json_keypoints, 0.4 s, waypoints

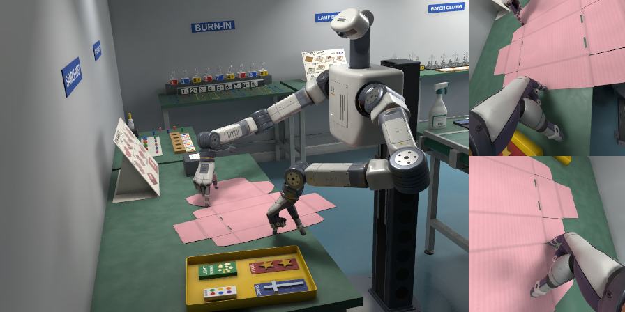R 620 -107 825, -12 -21 -97, 48 84 -24, 72, tips 15 -12 123, 15 106 123, 6 44 74, -10 40 66, -21 39 60. L 427 279 826, -15 18 -97, -63 74 24, 71, tips 15 12 123, 16 -103 125, 6 -44 75, -10 -40 66, -21 -39 60. Base. Camera 815 1592 1544, -16 -94 -31, -98 19 -7
{"right": {"points": [634.7, -81.8, 941.9, 597.8, -145.9, 836.7, 642.5, -68.2, 814.2], "thumb": [15.1, -12.3, 123.0], "index": [15.0, 106.4, 123.2], "middle": [6.0, 43.9, 74.0], "ring": [-9.7, 39.8, 66.3], "little": [-21.4, 39.0, 59.9]}, "left": {"points": [445.2, 257.4, 942.6, 398.8, 313.0, 836.8, 455.4, 245.8, 815.3], "thumb": [15.1, 12.3, 123.0], "index": [16.1, -102.7, 124.8], "middle": [6.0, -43.8, 74.7], "ring": [-9.8, -39.8, 66.1], "little": [-21.5, -39.0, 59.9]}, "base": [0.0, 0.0, 0.000]}

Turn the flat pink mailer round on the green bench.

{"right": {"points": [638.8, -50.2, 941.9, 602.2, -114.9, 836.7, 647.0, -36.0, 814.2], "thumb": [14.9, -12.0, 123.1], "index": [17.3, 106.8, 123.2], "middle": [5.9, 43.4, 74.6], "ring": [-9.8, 39.8, 66.1], "little": [-21.3, 39.0, 59.9]}, "left": {"points": [391.0, 241.2, 942.8, 343.2, 297.9, 837.3, 402.1, 227.6, 815.1], "thumb": [15.0, 12.0, 123.1], "index": [16.0, -110.9, 121.7], "middle": [5.9, -43.6, 75.1], "ring": [-9.8, -40.0, 66.0], "little": [-21.3, -39.0, 59.9]}}
